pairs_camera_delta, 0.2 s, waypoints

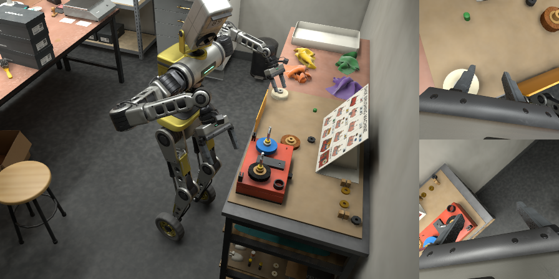R 47 48 1255, 35 90 24, -75 43 -51, 110. L 389 -285 2002, 35 91 23, -75 42 -50, 56. Base. Camera 1232, 3 -74 -67

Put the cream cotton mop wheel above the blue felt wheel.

R: position x=+0 y=+0 z=+0 | L: position x=+6 y=-23 z=+44 rotation rx=+0.1 ry=-2.7 rz=-2.5 | base forward=+0 left=+0 turn_left=+0.0
